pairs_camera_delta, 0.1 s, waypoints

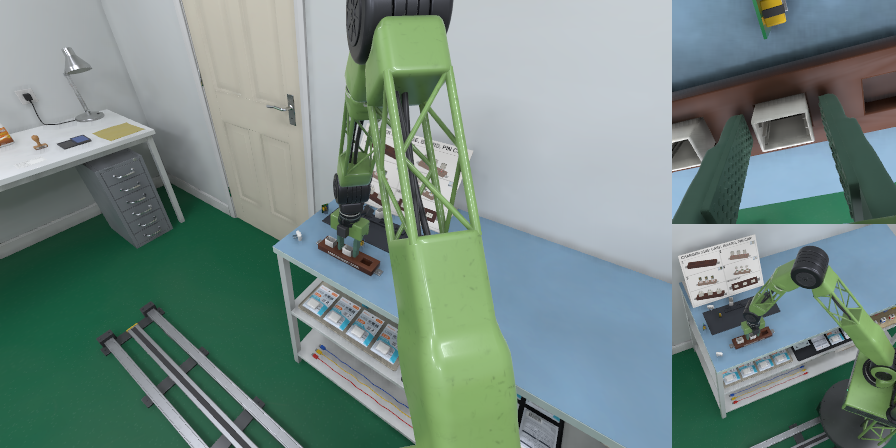R 40 89 1000, -1 78 62, 81 37 -46, 47. Head -9 39. Camera 1525, 0 -78 -63

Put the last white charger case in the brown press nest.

position x=+10 y=-34 z=-7 rotation rx=+0.1 ry=-5.8 rz=-5.0 grip=+1 | head pan=-0.2 tilt=+0.0
